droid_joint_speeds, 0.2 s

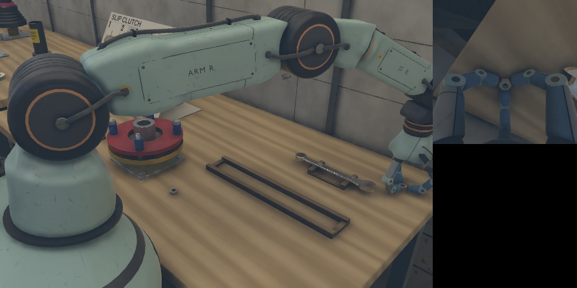R joints 20 71 40 3 63 -125, 630 -246 -1, 0 0 -100, -24 97 0, 24, tips 0 -20 132, 18 10 132, -17 10 132. Torso joints 285. Base. Camera -217 -504 544, 61 63 -48, 72 -70 0

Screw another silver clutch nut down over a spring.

[0.00, 0.00, 0.01, 0.00, 0.00, 0.00, 0.88, 0.000, 0.000, 0.000, -0.006, -0.004, 0.001, 0.006, -0.003, 0.000, 0.000, 0.000, 0.000, 0.00]
